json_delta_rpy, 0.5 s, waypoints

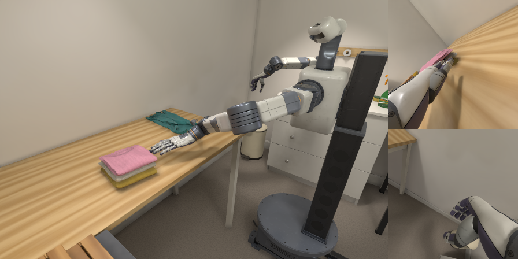R 479 -328 915, 0 0 -100, 100 -9 0, 44, tips 15 17 124, 21 76 126, 4 77 125, -12 77 122, -28 78 109. L 509 542 771, 20 33 -92, -47 -79 -39, 29, tips 56 -104 74, 27 -143 97, 4 -153 102, -17 -145 97, -40 -123 85. Base. Camera -100 1161 1315, 55 -72 -42, -79 -61 1

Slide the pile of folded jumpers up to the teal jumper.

{"right": {"position": {"x": -0.2, "y": -0.1, "z": -0.3}, "thumb": {"thumb_x": 0.1, "thumb_y": -0.2, "thumb_z": 0.0}, "index": {"index_x": 0.0, "index_y": 0.1, "index_z": 0.0}, "middle": {"middle_x": 0.0, "middle_y": 0.1, "middle_z": 0.0}, "ring": {"ring_x": 0.0, "ring_y": 0.1, "ring_z": 0.0}, "little": {"little_x": 0.1, "little_y": 0.2, "little_z": 0.0}}, "left": {"position": {"x": 0.5, "y": 6.0, "z": -9.1}, "thumb": {"thumb_x": -0.9, "thumb_y": 0.2, "thumb_z": -0.1}, "index": {"index_x": 0.2, "index_y": 0.4, "index_z": 0.3}, "middle": {"middle_x": 0.0, "middle_y": -0.1, "middle_z": -0.1}, "ring": {"ring_x": 0.0, "ring_y": -0.1, "ring_z": -0.1}, "little": {"little_x": -0.6, "little_y": 0.1, "little_z": 0.2}}}
